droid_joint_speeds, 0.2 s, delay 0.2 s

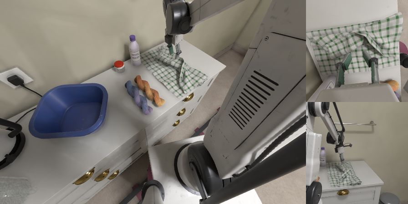R joints 1 16 127 -11 85 -114, 606 -62 937, 8 -20 -98, -92 -39 0, 38. Torso joints 225. Camera 46 186 1386, 51 -11 -86, -21 -98 0

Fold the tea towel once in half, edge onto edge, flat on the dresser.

[0.10, 0.43, -0.23, 0.29, 0.11, -0.07, 0.72, 0.000]
